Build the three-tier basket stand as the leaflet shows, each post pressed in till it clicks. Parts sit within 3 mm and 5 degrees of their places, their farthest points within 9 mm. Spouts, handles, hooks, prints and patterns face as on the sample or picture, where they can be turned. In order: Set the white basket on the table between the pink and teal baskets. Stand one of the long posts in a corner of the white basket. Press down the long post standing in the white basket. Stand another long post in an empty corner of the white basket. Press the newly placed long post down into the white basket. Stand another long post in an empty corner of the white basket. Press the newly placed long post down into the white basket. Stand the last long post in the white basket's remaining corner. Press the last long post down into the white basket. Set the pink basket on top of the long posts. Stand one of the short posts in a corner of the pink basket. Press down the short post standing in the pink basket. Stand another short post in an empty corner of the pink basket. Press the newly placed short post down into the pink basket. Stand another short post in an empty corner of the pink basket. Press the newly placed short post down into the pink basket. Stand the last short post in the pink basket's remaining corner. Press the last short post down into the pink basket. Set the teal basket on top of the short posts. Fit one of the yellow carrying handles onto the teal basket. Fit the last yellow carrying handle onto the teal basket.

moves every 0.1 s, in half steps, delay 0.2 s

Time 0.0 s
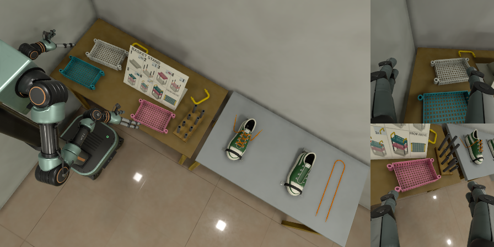C573 R452830351565573519565459436126t500425646i512574647m488574647e390758271 L345831475547550573585498447126t500575645i512426647m488426647e276782368

hold
E510497
E534489
E561480
E577475
E572477
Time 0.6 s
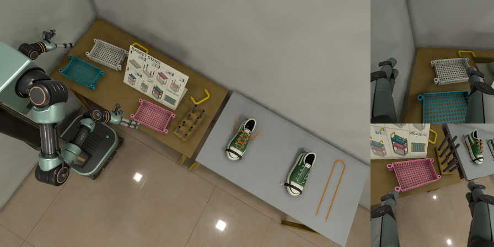C573 R452830351565573519565459436126t500425646i512574647m488574647e390758271 L345831475547550573585498447126t500575645i512426647m488426647e276782368

E547485
hold
hold
hold
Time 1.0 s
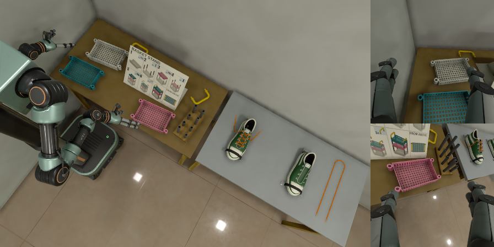C573 R452830351565573519565459436126t500425646i512574647m488574647e390758271 L345831475547550573585498447126t500575645i512426647m488426647e276782368

hold
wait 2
L501496502t500495500i500505500m500505500
L502492503t500488500i500512500m500512500
L502490506t500488500i500512500m500512500
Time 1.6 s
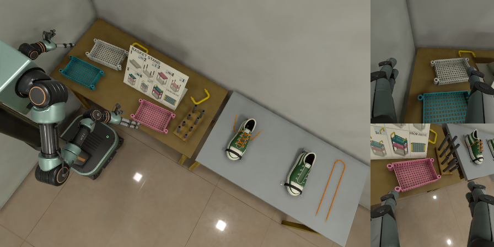C573 R452830351565573519565459436126t500425646i512574647m488574647e390758271 L345831476547550573585498447126t500574646i512427647m488427647e276782368

R498498501 L502490506t500490500i500511500m500511500
L503492505t500493500i500511500m500511500
L503492505t500495500i500511500m500511500
L503490505t500495500i500511500m500511500
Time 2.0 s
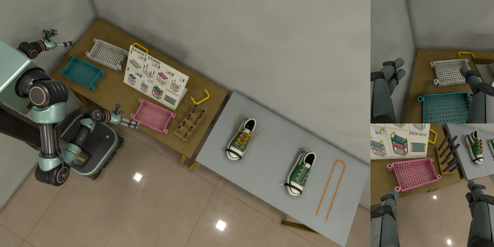C573 R452830351565573519565459436126t500425646i512574647m488574647e390758271 L346829477547550573585498447100t500560646i512443647m488443647e277783369

L502490506t500494500i500511500m500511500
L503488508t500492500i500511500m500511500
L504484507t500492500i500511500m500511500
L505482508t500491500i500512500m500512500
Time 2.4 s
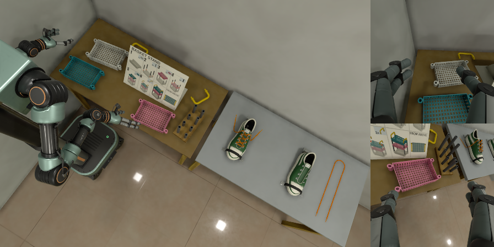C573 R452830351565573519565459436126t500425646i512574647m488574647e390758271 L347827478547550573585498447080t500553646i512456647m488456647e277783370

L505482508t500491500i500512500m500512500
L504484509t500491500i500512500m500512500
L504484509t500491500i500513500m500513500
L505484508t500489500i500511500m500511500
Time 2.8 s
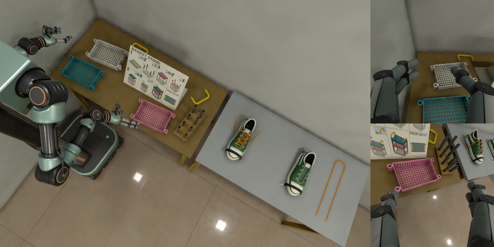C573 R452830351565573519565459436126t500425646i512574647m488574647e390758271 L348823480547550573585498447055t500542646i512470647m488470647e278784371

L505482508t500488500i500506500m500506500
L505484508t500487499i500504499m500504499
L504486509t500493499
L504486509t500493498i500507498m500507498
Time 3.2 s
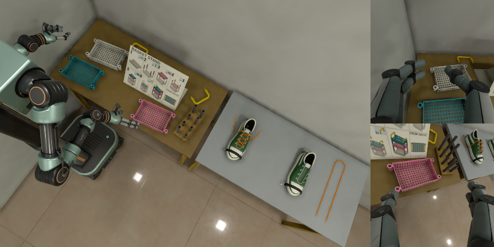C573 R452830351565573519565459436126t500425646i512574647m488574647e390758271 L349819481547550573585498447032t500528646i512480647m488480647e279785372

L504486507t500497500i500501500m500501500
L504486507t500496501i500499501m500499501
L504486507t500498500i500501500m500501500
L503484508t500490497i500507498m500507498
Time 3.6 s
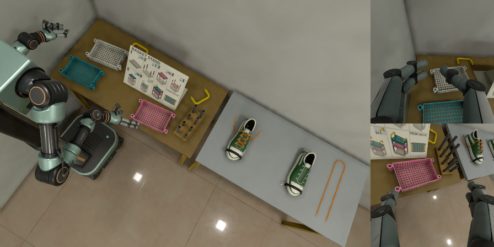C573 R452830351565573519565459436126t500425646i512574647m488574647e390758271 L350817483547550573585498447023t500522645i512483646m488483646e280785374

L503486508t500499500i500499500m500499500
L503490505
L503490505
L502492503
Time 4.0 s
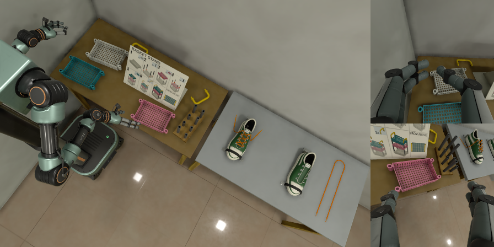C573 R452830351565573519565459436126t500425646i512574647m488574647e390758271 L351814485547550573585498447020t500519645i512483646m488483646e281786375

L500492504
L500492504
L502492503
L502494503
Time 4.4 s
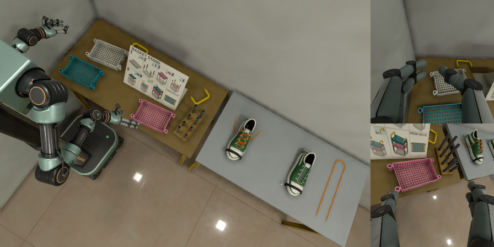C573 R452830351565573519565459436126t500425646i512574647m488574647e390758271 L351812485547550573585498447021t500520645i512482646m488482646e281786376

L502494503
hold
hold
hold
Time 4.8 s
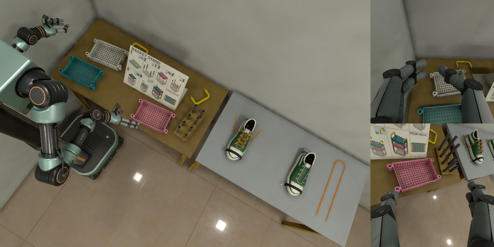C573 R452830351565573519565459436126t500425646i512574647m488574647e390758271 L352811486547550573585498447021t500520645i512482646m488482646e282787377

B499496497
B497486489
B494471478
R507502493 B490458468
B488448460
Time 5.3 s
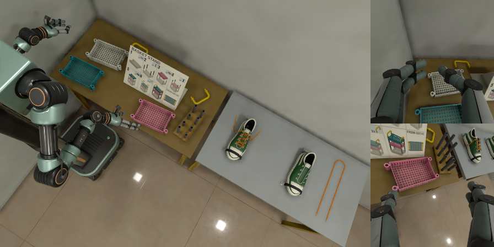C573 R455830345566573516562458434126t500425646i512574647m488574647e391758265 L359812483550550571583497444021t500520645i512482646m488482646e287787374

B487445457
B487447459
B489454464
B492465472
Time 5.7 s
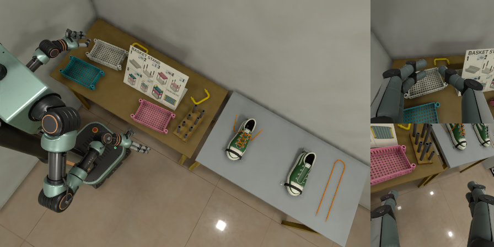C573 R473831306567574508553460425126t500425646i512574647m488574647e396758241 L398811455558550564574499433022t500520645i512482646m488482646e307787362

B495478482
hold
hold
hold
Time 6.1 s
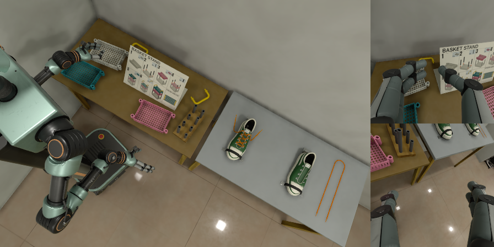C573 R476830294568573505549459423126t500425646i512574647m488574647e396759230 L407811447561550561571498430022t500520645i512482646m488482646e314787357

hold
hold
hold
hold
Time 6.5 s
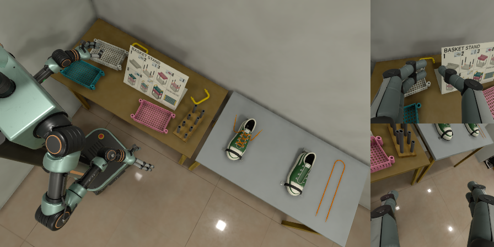C573 R475830296568573504549459423126t500425646i512574647m488574647e397758230 L406811449561550561571498430022t500520645i512482646m488482646e315787357

hold
hold
hold
R499502501 L499502501
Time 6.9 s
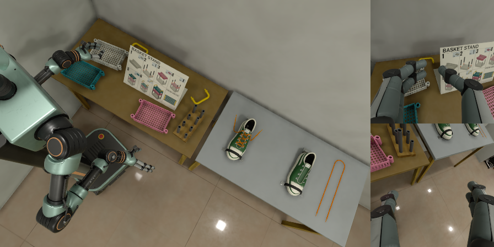C573 R476830295568573504549459423126t500425646i512574647m488574647e397758230 L407811448561550561571498430022t500520645i512482646m488482646e315787356

R500510500e500510500 L500510500e500510500
R501520499e501522499 L500520500e500524500
R500530500e503532497 L500530500e500534500
R499538501e500540500 L500538500e500540500
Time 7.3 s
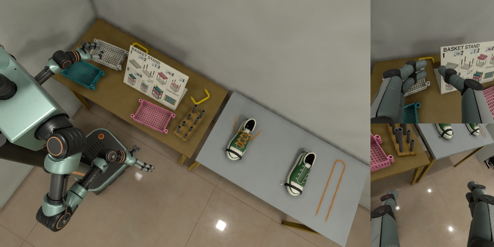C573 R476834295568573504549459423126t500425646i512574647m488574647e397761230 L407815448561550561571498430022t500520645i512482646m488482646e315789356

R499546501e496544504 L500548500e499540499
R500550500e494546506 L499550501e499540499
R500542500e497542503 L499542501e500540500
R499540499e500540500 L500540500e500540500
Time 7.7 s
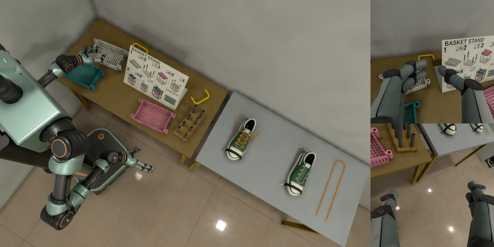C573 R476843295568573504549459423126t500425646i512574647m488574647e396770231 L407824448561550561571498430022t500520645i512482646m488482646e315798356

R497538500e500538500 L500538500e500540500
R499540501e500540500 L499540499e500540500
R500538500e501542499 L497538500e500542500
R500538500e501540499 L499538501e500542500
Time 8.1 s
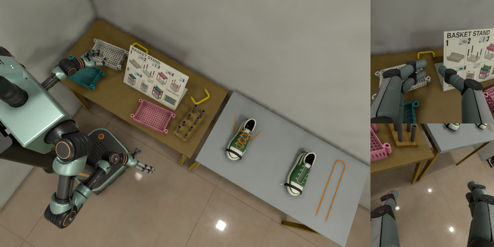C573 R476853295568573504549459423126t500425646i512574647m488574647e396779231 L407834448561550561571498430022t500520645i512482646m488482646e315807356

R500540500e500540500 L500540500e500540500
R500538500e500540500 L500540500e500540500
R499536501e500538500 L500538500e500540500
R499540501e500540500 L500540500e500542500
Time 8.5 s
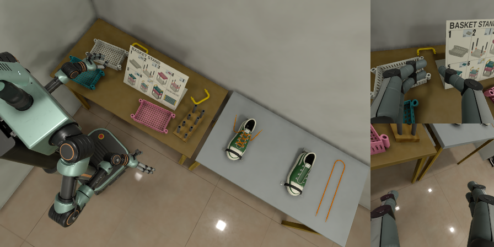C573 R476861295568573504549459423126t500425646i512574647m488574647e396788231 L407842448561550561571498430022t500520645i512482646m488482646e315816356

R500540500e500542500 L500540500e500542500
R500536500e501538499 L499536501e500540500
R500540500e500540500 L499538501e500540500
R500540500e500540500 L500538500e500540500
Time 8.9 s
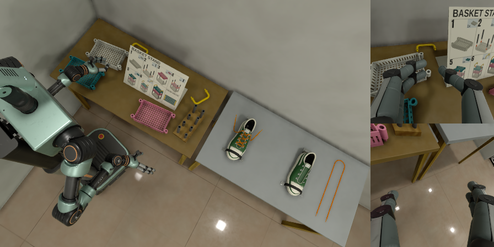C573 R476870295568573504549459423126t500425646i512574647m488574647e396797231 L407851448561550561571498430022t500520645i512482646m488482646e315825356

R499538501e500540500 L500538500e500540500
R499538501e500540500 L500540500e500542500
R499532499e503536497 L499534501e500540500
R499526499e507532493 L499526501e500540500
